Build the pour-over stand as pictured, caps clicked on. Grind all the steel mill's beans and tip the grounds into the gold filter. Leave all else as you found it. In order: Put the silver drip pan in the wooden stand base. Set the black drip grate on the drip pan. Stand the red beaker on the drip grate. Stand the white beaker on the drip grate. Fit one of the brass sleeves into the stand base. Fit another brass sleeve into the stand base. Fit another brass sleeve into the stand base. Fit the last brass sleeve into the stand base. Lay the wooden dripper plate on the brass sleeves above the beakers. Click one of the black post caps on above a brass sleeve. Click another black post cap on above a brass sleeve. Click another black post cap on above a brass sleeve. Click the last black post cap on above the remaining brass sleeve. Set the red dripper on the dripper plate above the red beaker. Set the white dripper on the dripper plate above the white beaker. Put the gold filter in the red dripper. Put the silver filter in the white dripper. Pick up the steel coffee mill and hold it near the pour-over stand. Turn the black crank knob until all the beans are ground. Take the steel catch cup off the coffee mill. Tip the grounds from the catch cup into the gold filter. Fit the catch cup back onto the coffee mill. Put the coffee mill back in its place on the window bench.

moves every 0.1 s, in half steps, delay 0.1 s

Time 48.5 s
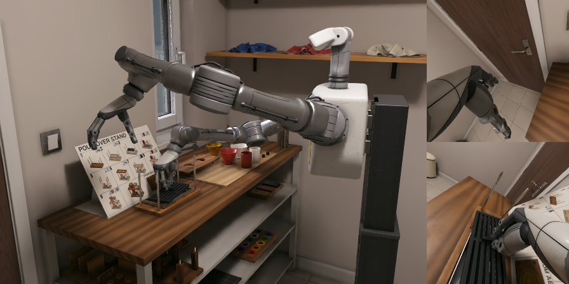C515 R451650647500600492430495429000t518545634i528560635m507556634r489546560e550608698 L424573549500600500591500542104t509510633i525388635m507387635r489387631e502526490

R504518501t499521491
Rt499520491
Rt502523490i495487495m499492495
R504518503t502523490
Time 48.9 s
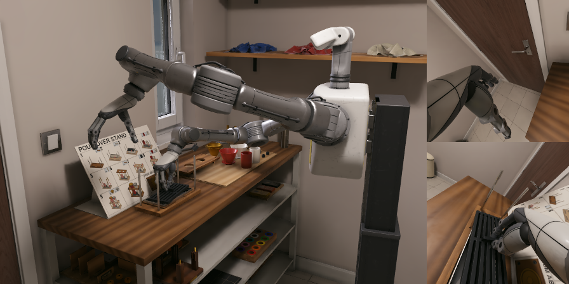C515 R451651647500600492430494429000t518545633i528560635m507556634r489546560e550608698 L425573549500600500591500542104t509510633i525388635m507387635r489387631e502526490

Rt502522490
Rt502522490
R504514503500502498500t502522490m499493497
R504506501t502522491
R504502501t502522491
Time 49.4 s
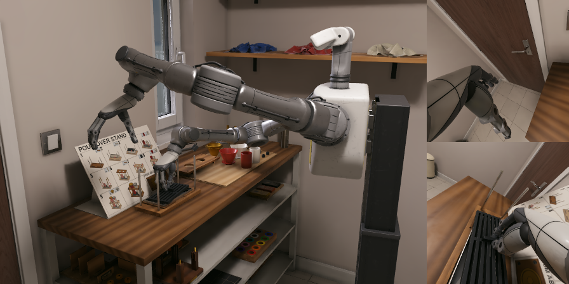C515 R451651647500600492430495429000t518545633i526561636m506554633r489546560e550608698 L425573549500600500591500542104t509510633i525388635m507387635r489387631e501526490

R502498500t502522490m500496497
Rt501511496i498493498m500498499
Rt500499500i500499500m500501500
Ri500500499
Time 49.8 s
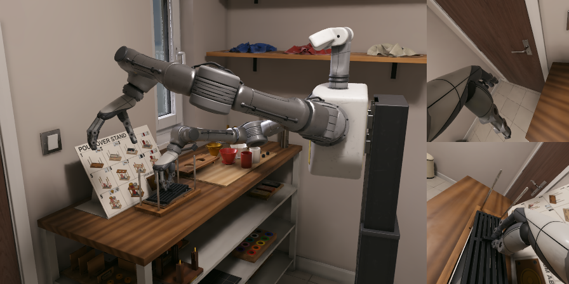C515 R451650647501600492430495429000t518545633i526562636m506553632r489546560e550608698 L424574549501600500591499542104t509510633i525388635m507387635r489387631e502526490

Rt500499500i500500499m500501500
Ri500500499m500502500
R504498503t500498500i499500500
Rt499494500i499504500m500507501r500500501
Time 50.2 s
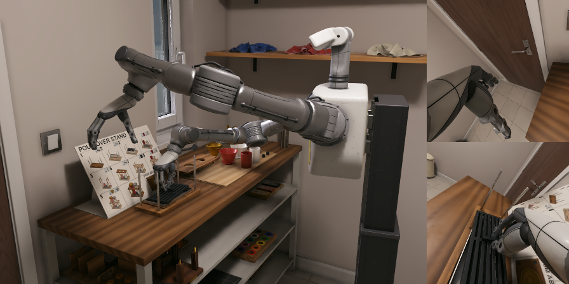C515 R451650647501600493430495429000t518544633i527564636m506554632r489546560e550608698 L424574549500600500591500542104t509510633i525388635m507387635r489387631e502526490

Rt498488500i499508500m500514502r500498505
Rt497485500i499509499m501517502r500499506
Rt498486501i500503500m501509502r500499506
Rt498490500r500499506
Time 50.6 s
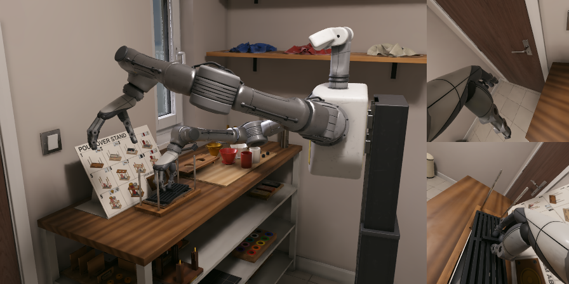C515 R451650647501600493430495429020t516534633i525572635m506568634r489545564e550608698 L424574549500600500591499542104t509510633i525388635m507387635r489387631e502526490

Ri500498500
R506500499502492502500t499496501r500499503
R509498495504480503500t500499501
R511496494506472501500t500500501
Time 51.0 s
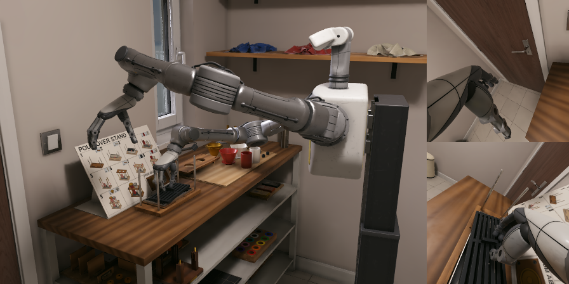C515 R451650647500600494433495426029t514526634i525571635m507571635r489543571e549607698 L424574549500600500591499542104t509510633i525388635m507387635r489387631e502526490

R514496492506468501500t500501501
R514494492506466501500t500503500
R514494492506466501500t501504500
R511494494504474501500t501504500
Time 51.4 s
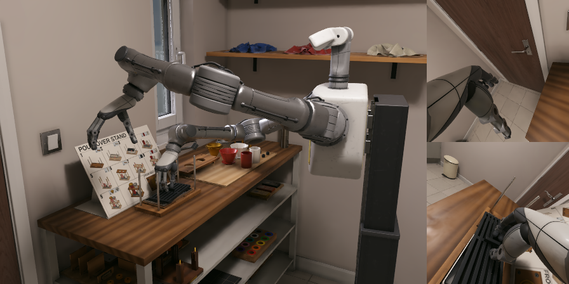C515 R454650645500600498452499412027t515527634i525571635m507571635r489543571e546603697 L424574549501600500591499542104t509510633i525388635m507387635r489387631e502526490

R509500497502484500500
hold
hold
R502498500500500500500
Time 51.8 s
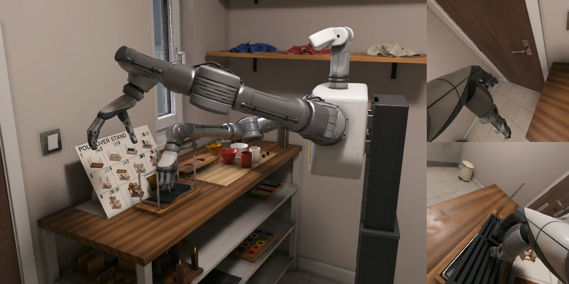C515 R455650645500600500461500408024t515530634i525571635m507571635r489543571e545602696 L424574549500600500591499542104t509510633i525388635m507387635r489387631e502526490

Rt501504500i500497500m500497500
Rt501505500i500496500m500495500
R504498501t501505500i500496500m500495500
Rt501505500i500496500m500495500
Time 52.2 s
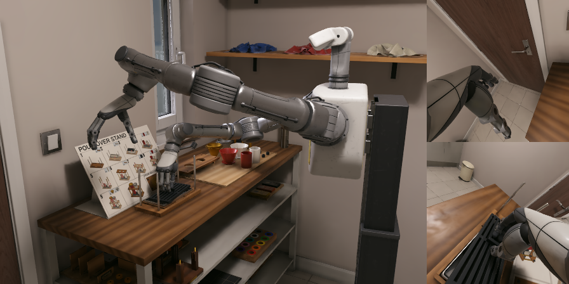C515 R454650645500600500461500408017t516534634i525568635m507567635r489543571e545602696 L424574549500600500591499542104t509510633i525388635m507387635r489387631e502526490

Rt501505500i500496500m500495500
Rt501505500i500495500m500495500
Rt500499500i500495500m500495500
Ri500495500m500497500
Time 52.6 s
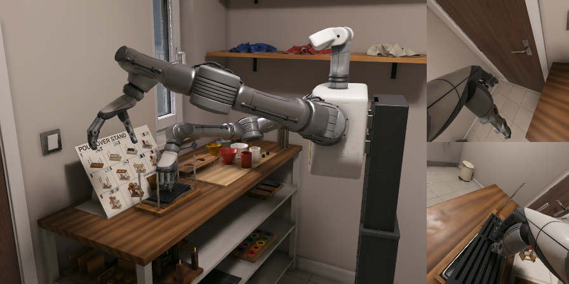C515 R455650645500600500461500408006t517539635i525562635m507561636r489543571e545602696 L424574549500600500591499542104t509510633i525388635m507387635r489387631e502526490

Ri500495500m500500499
Ri500495500
Rt501508498i499498499m500497499
Rt502518494i498495497m500491497r500501497
